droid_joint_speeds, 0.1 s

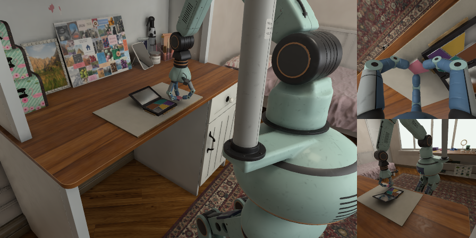R joints -10 39 105 -4 26 -36, 456 88 34, 0 0 -100, 65 76 0, 32, tips 0 -25 132, 20 11 133, -21 12 133. Torso joints 261. Base. Camera -410 535 515, 76 -40 -52, -44 -90 5

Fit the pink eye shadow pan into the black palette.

[-0.22, -0.01, 0.06, -0.05, -0.05, 1.78, 0.88, 0.000, 0.000, 0.000, 0.000, 0.000, 0.000, 0.000, 0.000, 0.000, 0.000, 0.000, 0.000, 0.00]
